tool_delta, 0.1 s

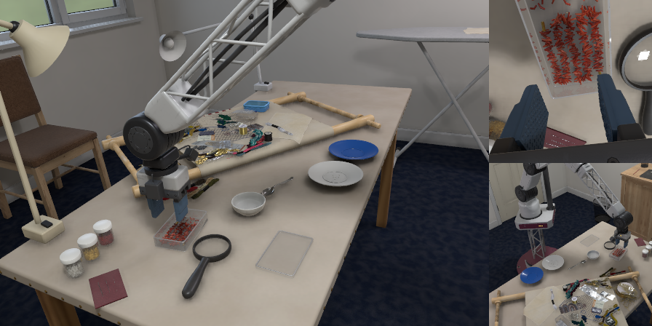R -198 462 725, 0 100 0, 94 0 -33, 49. Camera 540, -3 44 90, 100 7 0

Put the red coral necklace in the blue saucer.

R514506528500500499500
